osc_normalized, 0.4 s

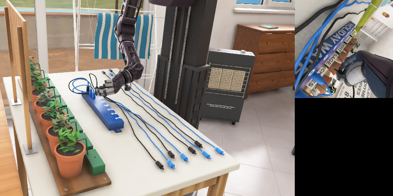R 398 -18 85, 84 -50 -20, 50 86 -6, 8, tips 14 29 104, 20 50 105, 5 49 105, -8 36 47, -19 35 42. Base. Camera 1025 857 536, -66 -63 -40, -72 69 9

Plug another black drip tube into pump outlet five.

[0.003, 0.001, -0.124, -0.005, 0.004, 0.000, 1.00, 0.000, -0.025, 0.013, 0.003, 0.012, 0.003, 0.003, 0.017, 0.010, 0.000, 0.000, 0.000, 0.000, 0.000, 0.000, 0.000, 0.000, 0.000]
